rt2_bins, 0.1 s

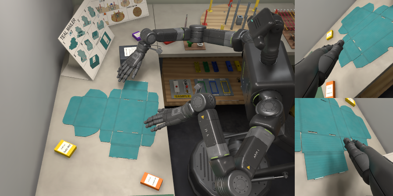R 636 -182 805, 0 0 -100, 65 76 0, 30, tips 55 104 75, 27 144 97, 5 153 102, -17 145 97, -40 122 86. L 437 236 925, -1 0 -100, -100 6 1, 28, tips 55 -104 74, 27 -140 102, 5 -154 102, -17 -145 97, -39 -120 88. Base. Camera 494 964 1922, 4 -66 -75, -100 -9 2

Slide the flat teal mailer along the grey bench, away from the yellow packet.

0 128 128 119 128 128 128 176 128 128 128 128 128 128 128 128 128 128 128 128 128 128 128 141 135 121 128 127 114 181 128 128 128 128 128 128 128 128 128 128 128 128 128 128 128 128 128 128
